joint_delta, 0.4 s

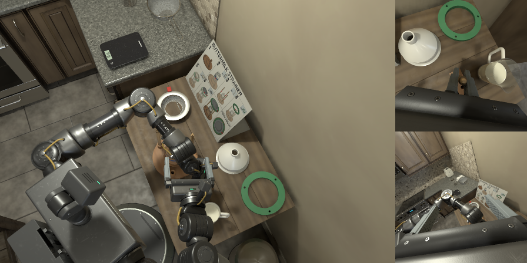R joints 119 48 -44 138 -67 7 -18, 386 -109 646, 54 79 -29, 78 -60 -18, 110. L joints 93 -1 -105 96 -51 -19 -51, 510 -123 161, 29 -42 -86, -82 -58 0, 13. Torso joints 758. Base. Camera 193 -336 1592, 27 27 -92, 75 -66 3

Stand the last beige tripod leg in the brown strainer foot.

R501500500500500501500500 L566507536533457549545487 B500500500
